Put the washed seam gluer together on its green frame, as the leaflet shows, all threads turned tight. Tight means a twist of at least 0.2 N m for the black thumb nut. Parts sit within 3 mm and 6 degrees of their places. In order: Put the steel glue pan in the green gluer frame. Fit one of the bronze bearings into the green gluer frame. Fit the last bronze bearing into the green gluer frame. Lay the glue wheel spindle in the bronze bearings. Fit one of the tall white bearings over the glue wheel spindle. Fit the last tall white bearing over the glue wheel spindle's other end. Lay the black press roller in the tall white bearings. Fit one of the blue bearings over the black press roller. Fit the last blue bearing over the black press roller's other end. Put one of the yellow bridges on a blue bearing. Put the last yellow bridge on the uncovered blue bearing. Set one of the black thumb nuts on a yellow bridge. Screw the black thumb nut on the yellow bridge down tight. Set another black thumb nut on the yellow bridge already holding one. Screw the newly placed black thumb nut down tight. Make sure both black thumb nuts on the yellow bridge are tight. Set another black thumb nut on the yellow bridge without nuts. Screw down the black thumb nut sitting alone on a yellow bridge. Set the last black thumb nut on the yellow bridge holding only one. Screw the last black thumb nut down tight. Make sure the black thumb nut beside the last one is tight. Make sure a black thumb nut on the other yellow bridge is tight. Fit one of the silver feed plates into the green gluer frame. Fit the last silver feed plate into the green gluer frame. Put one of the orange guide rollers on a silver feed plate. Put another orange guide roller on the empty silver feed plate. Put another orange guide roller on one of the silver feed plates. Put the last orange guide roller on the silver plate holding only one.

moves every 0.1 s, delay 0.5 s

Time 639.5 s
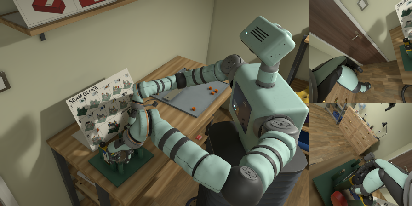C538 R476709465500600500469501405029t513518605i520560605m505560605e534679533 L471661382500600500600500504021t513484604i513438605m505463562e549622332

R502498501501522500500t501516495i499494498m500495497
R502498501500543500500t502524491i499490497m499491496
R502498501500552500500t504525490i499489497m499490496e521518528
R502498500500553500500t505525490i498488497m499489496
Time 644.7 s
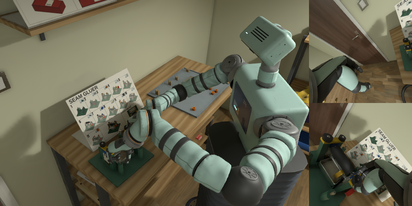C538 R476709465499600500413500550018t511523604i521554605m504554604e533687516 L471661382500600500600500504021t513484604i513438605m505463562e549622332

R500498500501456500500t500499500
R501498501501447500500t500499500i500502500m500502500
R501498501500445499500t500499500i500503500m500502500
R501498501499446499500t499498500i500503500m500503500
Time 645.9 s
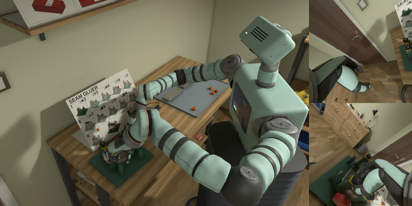C538 R476709465501600501450501413027t511519604i520559605m504559604e534676539 L471661382500600500600500504021t513484604i513438605m505463562e549622332

R502498500500495500500t501509498i499495499m500496499
R502499501501522501500t501517495i499491497m499493497
R502499501501543500500t502523492i499489496m499491496
R502498501500552500500t502521493m500493497e519513531
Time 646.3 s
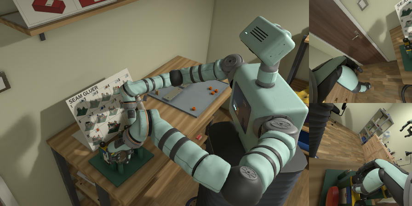C538 R475709465500600500528500404022t512522605i521557606m506557605e526671526 L471661382500600500600500504021t513484604i513438605m505463562e549622332

R501498501499553501500t503519494i498490497
R501498500499553501500t504519494
R501498499500553500500t504518495e507504507
R501498499499553500500t504517495i498491498m499494498
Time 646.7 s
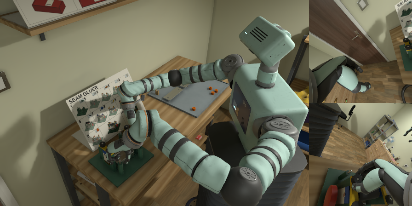C538 R476709465500600501503501400018t512524604i521555605m505554604e529673532 L471661382500600500600500504021t513484604i513438605m505463562e549622332

R501498499499554500500t505515496i498492498
R501498499500554500500t505514496i498494498m500496499
R500498499501553500500t504512497i499494498m500497499
R500498500501553500500t504511497i499495498
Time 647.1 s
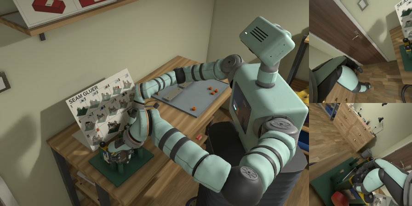C538 R476709465500600501437501423018t511524604i521555605m506554604e534675540 L471661382500600500600500504021t513484604i513438605m505463562e549622332

R500498499501550500500t503508498i499496499m500498499
R500498499501530500500t501503500i500499500m500499500
R501498500501506500500t500501500i500501500m500501500
R501498501501478500500t501500500i500502500m500501500
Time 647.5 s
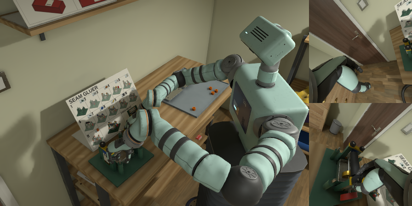C538 R476709465501600499400501504019t512523605i520555605m505554604e532679531 L471661382500600500600500504021t513484604i513438605m505463562e549622332

R501499501501457500500t501499500i500502500m500502500
R501499501501448500500t500498500i500503500m500502500
R501498502500446500500t499496499i500504500m500504500
R501498502499446500500m500502500
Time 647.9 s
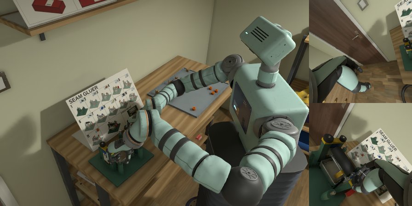C538 R476709465500600499412500547021t511522605i520555605m505555605e530681520 L471661382500600500600500504021t513484604i513438605m505463562e549622332

R501498501499446500500t500498500m500502500
R500498501500446500500
R500498501500446500500
R500498500499446500500t501501500m501501500e490498485
